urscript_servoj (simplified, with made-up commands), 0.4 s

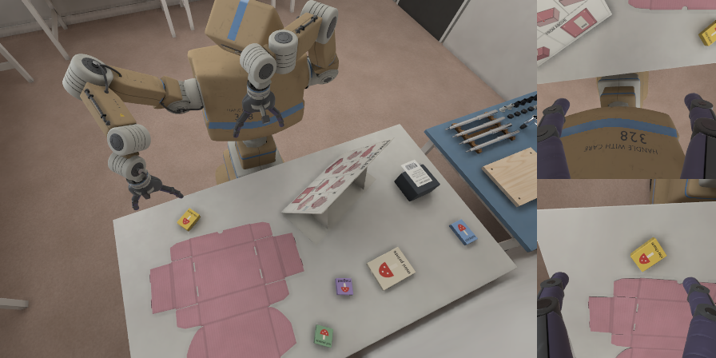R joints -15 139 16 110 -62 39 46, 340 -430 195, 0 0 -100, 0 100 0, 126, tips 0 -74 146, 0 74 147. L joints 166 -19 -134 66 24 89 -17, 279 -55 377, 0 0 -100, 0 -100 0, 126, tips 0 75 146, 0 -74 147. Torso joints 404. Base. Camera 795 -201 1023, -45 16 -88, 30 95 2
right: servoj([-0.2688, 2.4188, 0.2874, 1.9245, -1.0864, 0.6750, 0.7958])
right: rq_move(0)
right: set_thumb([0.000, -0.074, 0.146])
right: set_index([0.000, 0.074, 0.147])
left: servoj([2.9005, -0.3342, -2.3317, 1.1466, 0.4117, 1.5532, -0.2980])
left: rq_move(0)
left: set_thumb([0.000, 0.075, 0.146])
left: set_index([0.000, -0.074, 0.147])
set_torso([0.404])
set_base([0.000, 0.000, 0.0000])

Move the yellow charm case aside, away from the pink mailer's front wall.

right: servoj([-0.2677, 2.4190, 0.2883, 1.9263, -1.0867, 0.6750, 0.7975])
left: servoj([2.9020, -0.3328, -2.3320, 1.1492, 0.4123, 1.5522, -0.2980])
set_base([-0.002, -0.113, 0.0231])
